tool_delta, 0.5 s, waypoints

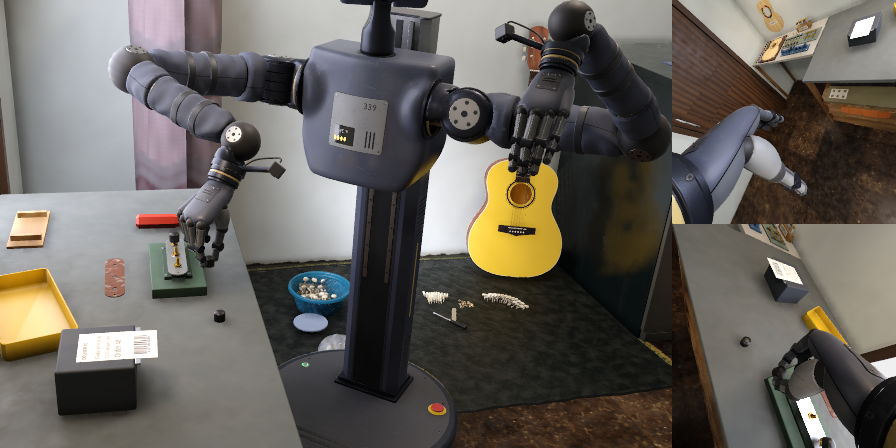R -193 659 1323, 0 100 -1, -57 0 -82, 7, tips 15 30 124, 16 60 126, 6 44 65, -10 41 57, -21 40 52. L 326 395 1216, 0 100 0, 45 0 89, 96, tips 15 12 123, 21 -106 124, 4 -106 125, -13 -107 122, -28 -104 102. Camera 740, 2 40 92, 100 -6 0

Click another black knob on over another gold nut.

R397472499501499503493t502513496i502488496m500500499r500501499l500502499 L501500499500500500500
